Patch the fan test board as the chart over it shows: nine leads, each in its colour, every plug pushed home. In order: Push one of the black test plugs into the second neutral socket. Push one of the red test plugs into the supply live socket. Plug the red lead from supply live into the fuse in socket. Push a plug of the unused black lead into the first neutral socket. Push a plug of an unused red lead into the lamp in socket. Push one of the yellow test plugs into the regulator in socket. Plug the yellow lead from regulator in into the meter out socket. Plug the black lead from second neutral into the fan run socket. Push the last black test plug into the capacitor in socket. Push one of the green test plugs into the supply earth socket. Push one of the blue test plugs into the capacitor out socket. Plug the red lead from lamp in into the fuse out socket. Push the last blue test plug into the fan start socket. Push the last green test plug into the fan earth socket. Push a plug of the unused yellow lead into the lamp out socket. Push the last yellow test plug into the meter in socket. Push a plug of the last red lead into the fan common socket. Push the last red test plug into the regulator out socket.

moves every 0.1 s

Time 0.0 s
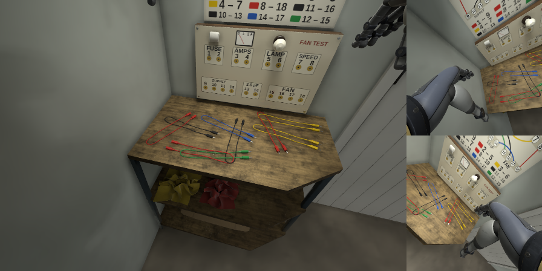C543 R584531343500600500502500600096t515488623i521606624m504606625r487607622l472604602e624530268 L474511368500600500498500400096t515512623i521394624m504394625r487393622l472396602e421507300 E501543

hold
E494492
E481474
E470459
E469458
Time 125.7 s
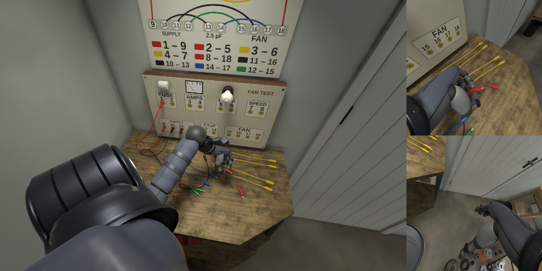C545 R587642243493599487569514571096t515488623i521606624m504606625r487607622l472604602e534635181 L521659354524583450441472424002t517466606i518442608m507456564r490458557l479459552e451632296 E549546

L495489515491472506500e516503498
L495486514491472505500
L495484512491472504500t501497498
L495482512490472503500e507499507
L495481512489472502500t501497499e504498510
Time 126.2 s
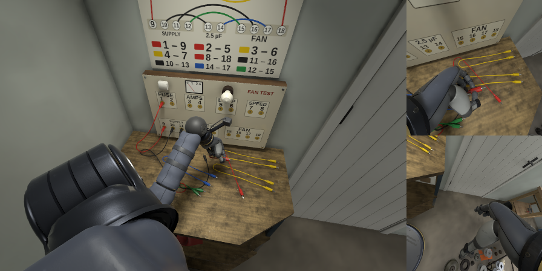C545 R587642243493599487569514571096t515488623i521606624m504606625r487607622l472604602e534635181 L519650361543577453488454412002t518466606i518442608m507456564r490458557l479459552e457633297 E549546

L495481512489472500500e509498508
L496482512490472499500e507498509
L497482511490472498500e506498509
L496481512490472498500e508497509
L495481512490472496500e506496509
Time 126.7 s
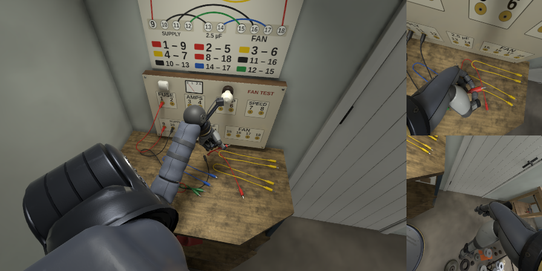C545 R587642243493599487569514571096t515488623i521606624m504606625r487607622l472604602e534635181 L518640368567568469529438428002t518466606i518443608m507456564r490458557l479459552e461632301 E549546

L496482512490472495500e508498507
L496482511491472494500e506498507
L497481511492472493500e507498506
L496482511492472493500e504498506
L497482512493473492500e507498505
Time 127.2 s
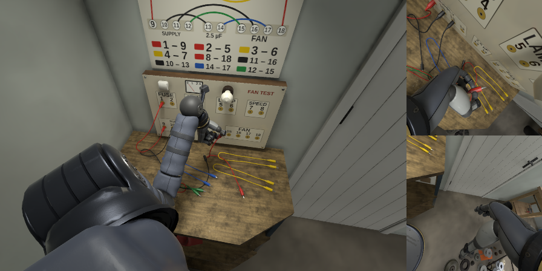C545 R587642243493599487569514571096t515488623i521606624m504606625r487607622l472604602e534635181 L517630375583556498551423460002t518466606i518443608m507456564r490458557l479459552e465631305 E549546

L497482513494474492500e507498505
L498485514495476492500e505497506
L499487516496479493500e508497506
L500490518497482494500e513497507
L501493519498486495500
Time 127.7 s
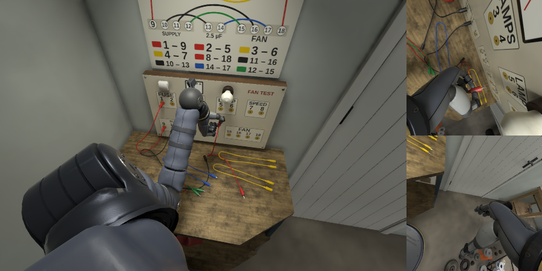C545 R587642243493599487569514571096t515488623i521606624m504606625r487607622l472604602e534635181 L516622385585545528550415487002t518466606i518443608m507456564r490458557l479459552e469629308 E549546

L502495520498490497500
L503498523
L503501522500498500500
L502501514
hold
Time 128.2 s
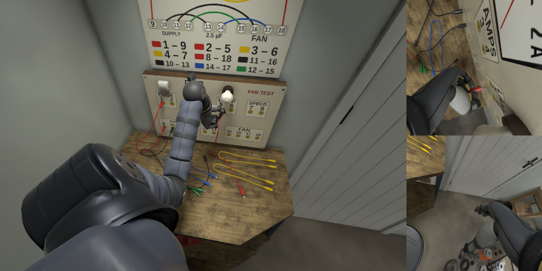C545 R587642243493599487569514571096t515488623i521606624m504606625r487607622l472604602e534635180 L518622395583544533549414492002t518466606i518443608m507456564r490458557l479459552e473626314 E549546

L500500500
hold
hold
L500500500
hold
hold
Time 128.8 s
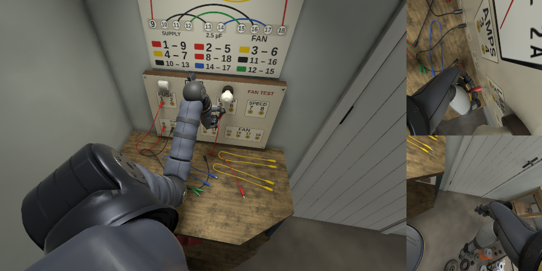C545 R587642243493599487569514571096t515488623i521606624m504606625r487607622l472604602e534635181 L518622395583544533550414491002t518466606i518443608m507456564r490458557l479459552e473626314 E549546

hold
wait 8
L499499504499500500500
L498499508498499500500t501495498i501505497m500499500
L499499508t501494497m500499499r500500499l500500499
L500500505t501493497i501506497
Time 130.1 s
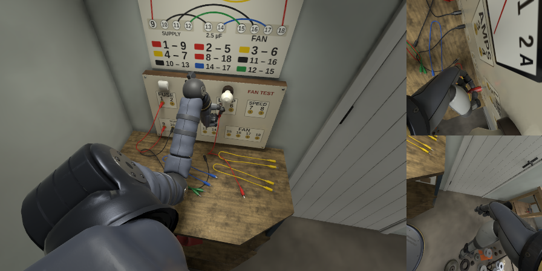C545 R587642243493599487569514571096t515488623i521606624m504606625r487607622l472604602e534635181 L517622397583545533550413493002t518466606i518443607m507455564r490458557l479459552e474625316 E549546

L500500503r500499499
L500499503m500500499
L500499503
L501499502
L501498502
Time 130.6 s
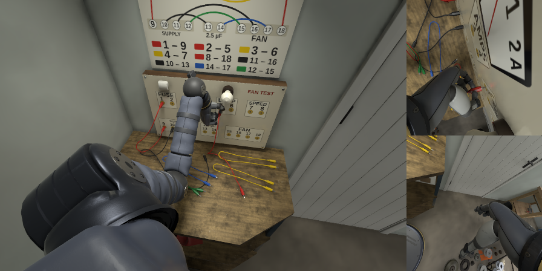C545 R587642243493599487569514571096t515488623i521606624m504606625r487607622l472604602e534635181 L517621399583545533550413493002t518465606i518443608m507455563r490457556l478459551e474624317 E549546

L500498503
L500498504501498500500i501507497
L501499504t502492497i502508496
L502500504501498500500t502491496i502510495
Lt502489495i502511494
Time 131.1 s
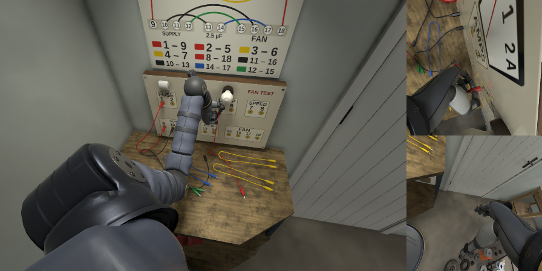C545 R587642243493599487569514571096t515488623i521606624m504606625r487607622l472604602e534635181 L517621400582545536550414494001t518465606i519443608m507455563r490457556l478459551e475624318 E549546

Lt502488494i502512493
Lt502487493i503513492
L500500502
hold
L500500502501500499500t502484492i503515491
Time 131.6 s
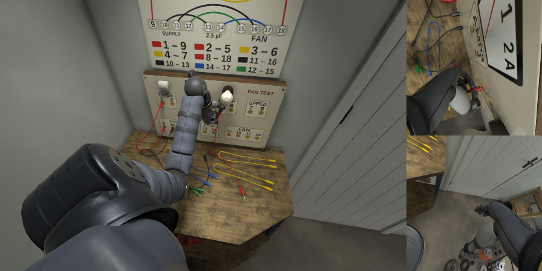C545 R587642243493599487569514571096t515488623i521606624m504606625r487607622l472604602e534635181 L518621400582545536550414494001t518465606i518443607m507455563r490457556l478459551e475624318 E549546

L501500504501499499500t504478487i505521486
L501500507502497500500t504478486i505521485
L502499510502496500500t504477485i505522484
L502500511502496500500
L502500513503497500500
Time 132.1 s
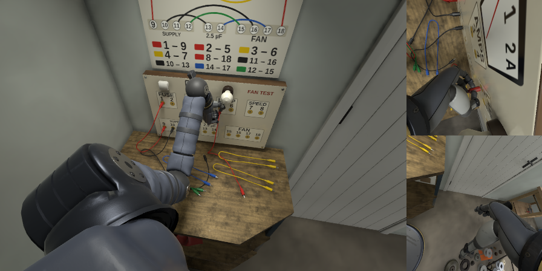C545 R587642244493599487569514571096t515488623i521606624m504606625r487607622l472604602e534635182 L518621403580543541550413494000t516464606i518442608m507455563r490457556l478459551e476624318 E549546

L502500514503497500500
L501500511
L501500511501499499500
hold
hold
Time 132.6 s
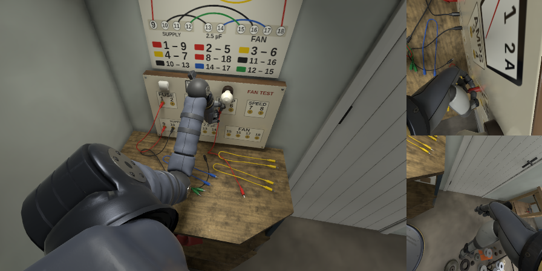C545 R587642244493599487569514571096t515488623i521606624m504606625r487607622l472604602e534635182 L518621404579542544550413494000t515463605i518442608m507455563r490457556l478459551e476624318 E549546

L500500506t505480487i505521485m500500501
L498499498500501500500t504489494i503512493m500501505r500502503l501501503
L490495486500504502500t502501500i500500498m499501509r500502507l501502507
L481491473501509505500t501505501i498496499m499499508r500502508e479506493
L480490460502515508500t500505500i494495498m500500506l500501503
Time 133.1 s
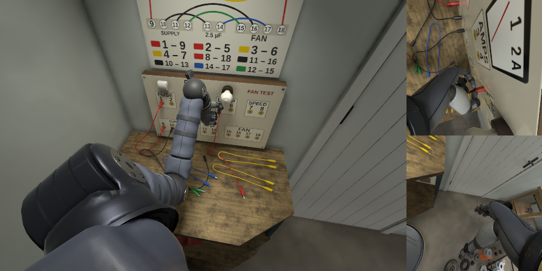C545 R587642243493599486569514571096t515488623i521606624m504606625r487607622l472604602e533635180 L515620399580544541551414492000t518464606i521442608m506456569r490459561l479461556e472626314 E549546

L486493454504520511500i498495501m500501504r500501503l500500502
L498499455505523513500i499498500l500500502
L508504457505525514500r500500501
L516508458506526514500
L522510458507527514500i500501500e480502493
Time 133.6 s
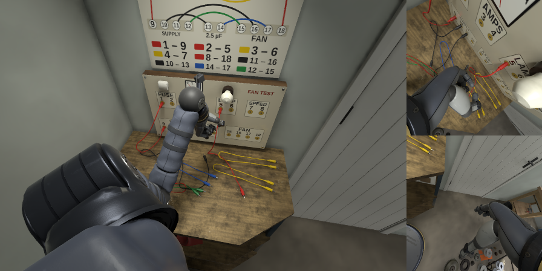C545 R587642243493599487569514571096t515488623i521606624m504606625r487607622l472604602e534635180 L514620373578561512560431460007t517469606i518437607m506457574r490460566l479461560e460629308 E549546

L530512461509527513500e484500496
L536514466510526511500e491500499
L540516474511526510500e496499504
L542517483512526509500
L543516493513526508500
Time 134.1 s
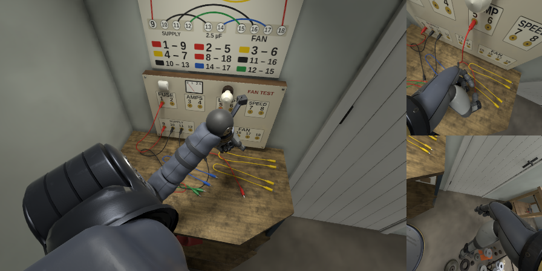C545 R587642243493599487569514571096t515488623i521606624m504606625r487607622l472604602e534635181 L532628356564577491543454422007t517469606i518438608m506457574r490460566l479461560e456628310 E549546

L544516500514526507500
L545515510515525505500
L547515518515525503500
L546516524514525502500
L543518525514523501500e513488519
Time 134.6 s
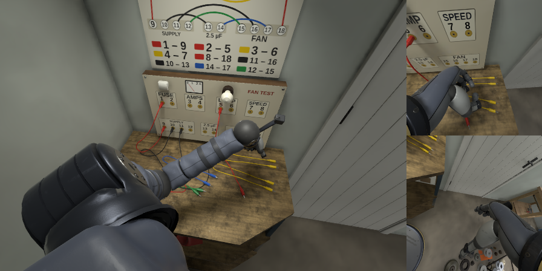C545 R587642243493599487569514571096t515488623i521606624m504606625r487607622l472604602e534635181 L556637361549586485504481402007t517469606i518438608m506457574r490460566l479461560e462624319 E549546

L537521523513520500500
L531525520511517499500
L524529516508513498500
L519533512506509498500
L512538508504505499500
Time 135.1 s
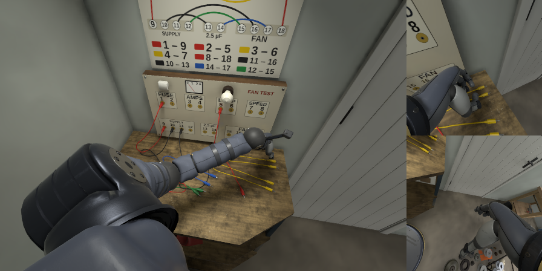C545 R587642243493599487569514571096t515488623i521606624m504606625r487607622l472604602e534635181 L571652370545588487475498403007t518469606i518438608m506457574r490460566l479461560e468621323 E549546

L506541504502502499500
L501543501
L500539501
L500526501
L500512500
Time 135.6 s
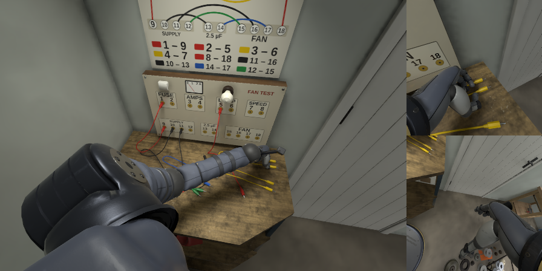C545 R587642243493599487569514571096t515488623i521606624m504606625r487607622l472604602e534635181 L573672371545588487473500404007t518469606i518438608m506457574r490460566l479461560e471623319 E549546

L500503500
hold
hold
hold
L509508502507500498500
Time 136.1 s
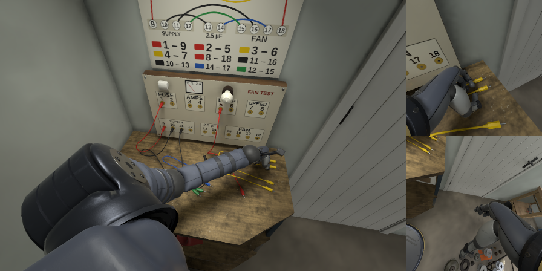C545 R587642243493599487569514571096t515488623i521606624m504606625r487607622l472604602e534635181 L573673372546588489473502404007t517469606i518438608m506457574r490460566l479461560e472624318 E549546

L517516504514500497500
L516520502513500497500
L511518501509500498500
L505514500505500499500
L502507500
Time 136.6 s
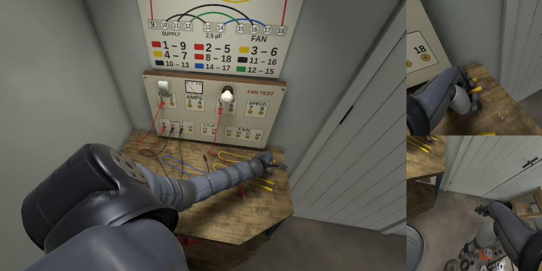C545 R587642243493599487569514571096t515488623i521606624m504606625r487607622l472604602e534635181 L579682373549587503473519405007t518469606i518438608m506457574r490460566l479461560e480626311 E549546

L500503499
L499502497t500499500e498500501
L499501494
L498501493
L497501492
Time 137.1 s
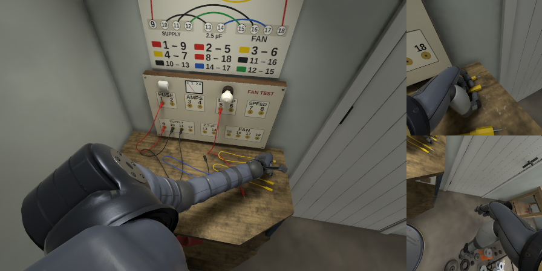C545 R587642243493599487569514571096t515488623i521606624m504606625r487607622l472604602e534635181 L579682371549587503473519405005t518467606i518438608m506457574r490460566l479461560e479627311 E549546

L497501492499500500500t499501501
L500501497490500503500
L501502502482500505500t499502501
L501503504486500504500
L500503502t500501500
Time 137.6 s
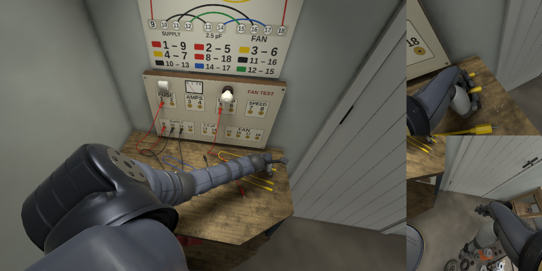C545 R587642243493599487569514571096t515488623i521606624m504606625r487607622l472604602e534635180 L579683370545588487473500404007t517469606i518438608m506457574r490460566l479461560e479624316 E549546

L500503500
L500502499500500500500
hold
L500502500
hold
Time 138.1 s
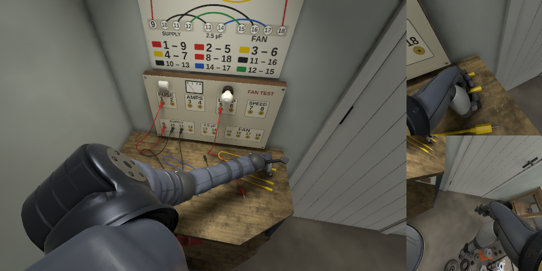C545 R587642243493599487569514571096t515488623i521606624m504606625r487607622l472604602e534635181 L579683370545588487473500404006t518469606i518438607m506457574r490460566l479461560e480623317 E549546

hold
Lt500500501i500499501
hold
Lt500495500i501504500
L500501500500501500500
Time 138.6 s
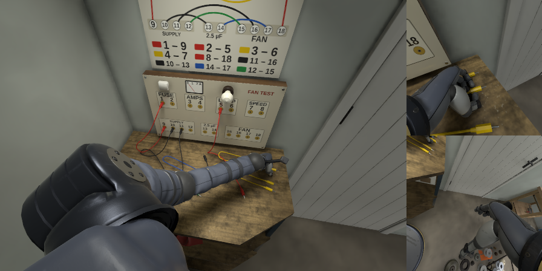C545 R587642243493599487569514571096t515488623i521606624m504606625r487607622l472604602e534635181 L579683370545588487473499404004t518467607i518439608m506457574r490460566l479461560e480623317 E549546

L500501500500502500500i500505500
Lt499502500i499500500
Lt500499498i500503498m500499499r500500499l500500499
Lt500495497i501506497m500500497r500500497l500500497
L500501500t501492496i502507496l501500497
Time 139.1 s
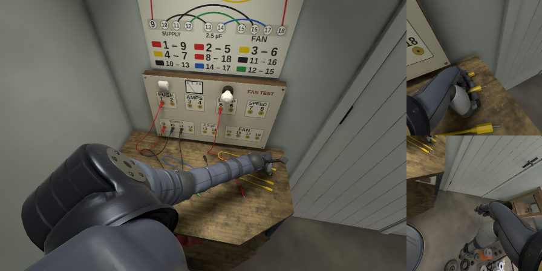C545 R587642243493599487569514571096t515488623i521606624m504606625r487607622l472604602e534635181 L579683370545588486471499404001t518465605i518442607m506457572r490460564l479461558e479623317 E549546

Lt501494497i501506497m500500497r500500497
L500496500t500495499i500504499m500500497r500500497l501499497
L501482500t500498500i500502500m500500497
L501469500m500500497r500500497
L500463500i501503499m500500497r500500497l500500498
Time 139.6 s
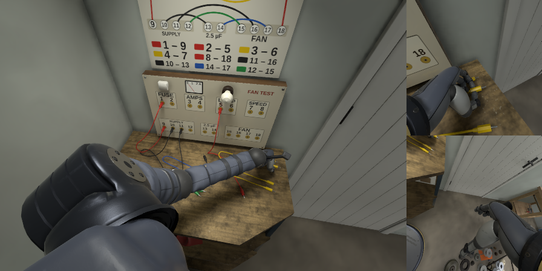C545 R587642243493599487569514571096t515488623i521606624m504606625r487607622l472604602e534635181 L579675370545588486472500404001t518465606i519442608m506457568r491460560l479460554e478623318 E549546

L500462500t501496498i501504498m500500497
L500462500e493494511
L500465501i500504498m500499498r499499499l500499499
L498471501499498500500
L495477501497494500500
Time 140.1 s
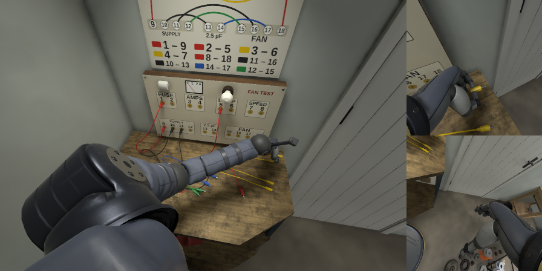C545 R587642243493599487569514571096t515488623i521606624m504606625r487607622l472604602e534635180 L578657370545588487474499403002t518465606i518442608m506456565r490459558l478459552e474621322 E549546

L492485501495491500500
L489493501494487501500
L486501502492483501500
L483505503491480500500
L481506503489477499500
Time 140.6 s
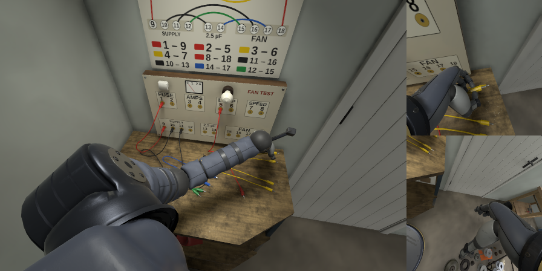C545 R587642243493599487569514571096t515488623i521606624m504606625r487607622l472604602e534635181 L571655371549587488503485401002t518465606i518442608m506456565r490459558l478459552e475623319 E549546

L480503503488474498500
L479498503488473498500r500498499e505505491
L480490503488473497500e506503494
L481481503488473495500t500495498i501505498m500500499l500500499
L482475503489473494500t500494497i501506497l500499499
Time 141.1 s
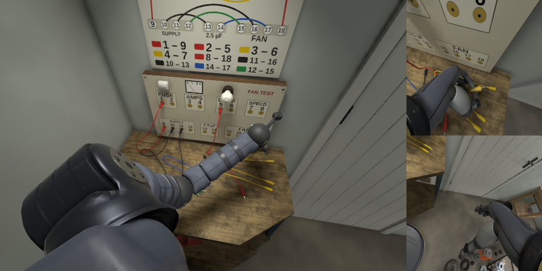C545 R587642243493599487569514571096t515488623i521606624m504606625r487607622l472604602e534635181 L560650373559581496547462420001t518465606i518442608m506456564r490457557l478459552e478625314 E549546

L483470503490473493500t500493497i501507497r500500499
L483468502490473492500t501492496i501507496m500499499e507497503
L483468502491473491500t502491496i502508496e504495506
L483468504492473491500e506496505
L485470505493475490500e505496506
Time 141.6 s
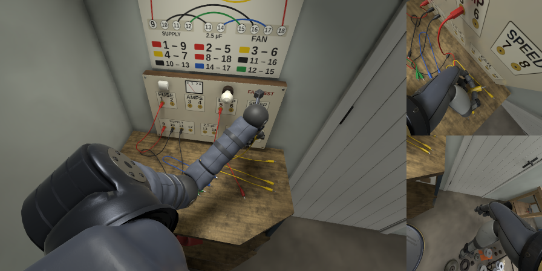C545 R587642243493599487569514571096t515488623i521606624m504606625r487607622l472604602e534635181 L552633375569571516570442459001t518465606i520443608m506455563r490457556l478458551e482624314 E549546

L487473506495477491500e505495506
L489477509496480492500t501493497i500506497e509495504
L492482512496483493500t501496498i500504498r500499499l500500499e511495503
L495486515497487494500t501497499r500499500l501500500e509494506
L498490518499491496500i500504498m500501501r500500501e504492511
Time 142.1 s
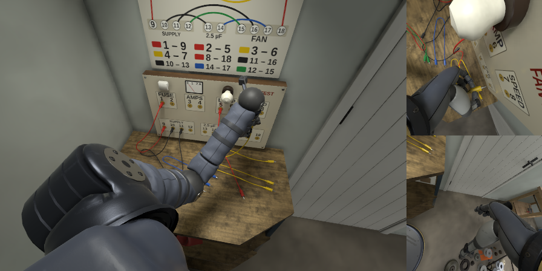C545 R587642243493599487569514571096t515488623i521606624m504606625r487607622l472604602e534635181 L547623382570563533570430486002t518465606i519443608m506455563r490457556l478458551e486622316 E549546

L500496522500495498500e502491513
L502500521l500501501e502492512
L502501513
L501501505
hold
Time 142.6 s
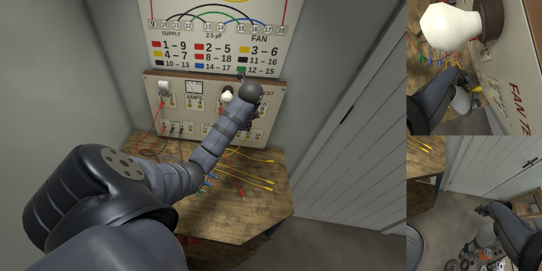C545 R587642243493599487569514571096t515488623i521606624m504606625r487607622l472604602e534635181 L548622390570563535570429488002t518466607i518443608m506456564r490457557l478459552e487619321 E549546

L500499500
hold
L500500500
hold
Lt501495498
L500499502t501493497i501505497
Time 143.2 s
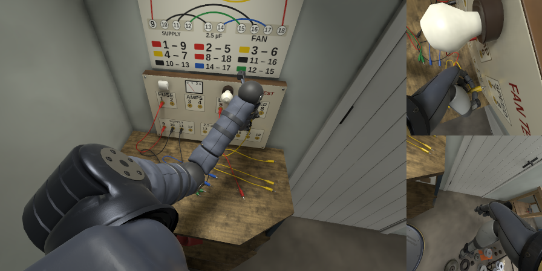C545 R587642243493599487569514571096t515488623i521606624m504606625r487607622l472604602e534635181 L548622390570563535570429487002t518466606i518443608m506456564r490457557l478459552e487618321 E549546

L499499506i501506497r500500499l500499499
L499499507m500499499
L500500506
L500500504
L500500503
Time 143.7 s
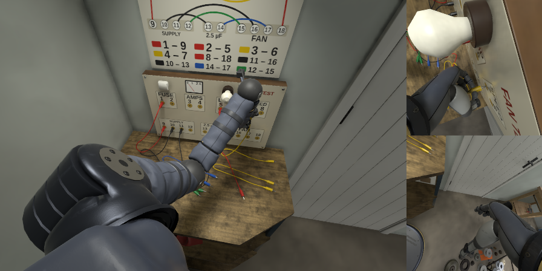C545 R587642243493599487569514571096t515488623i521606624m504606625r487607622l472604602e534635181 L548622393570563535570429488002t518465606i518443608m506455563r490457556l478458551e487617322 E549546

L500499502
L500498502
L500498503
L500498503500499500500
L500498503501499500500
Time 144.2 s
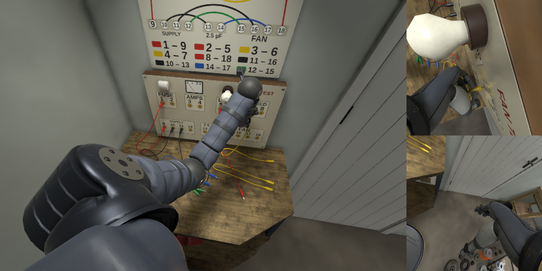C545 R587642243493599487569514571096t515488623i521606624m504606625r487607622l472604602e534635181 L548621394569563536570430488002t518465606i518443608m506455563r490457556l478458551e488617323 E549546

L501499504502498500500t501493497i501507497
L501500504t502491496i502508496
L501500503t502490495i502510495
Lt502488494i502511494
Lt502487493i502513493
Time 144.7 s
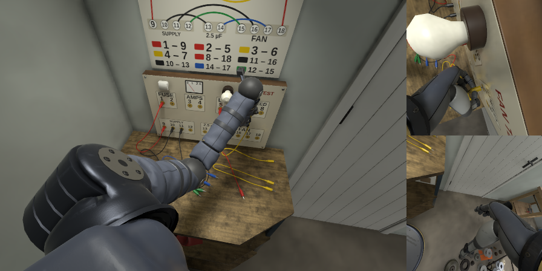C545 R587642243493599487569514571096t515488623i521606624m504606625r487607622l472604602e534635181 L548621395569562538570430488001t518464606i518442608m506455563r490457556l478458551e488616324 E549546

Li503513492
hold
Lt502487493
Li503514492
L500500504501499499500t503479487i504520486
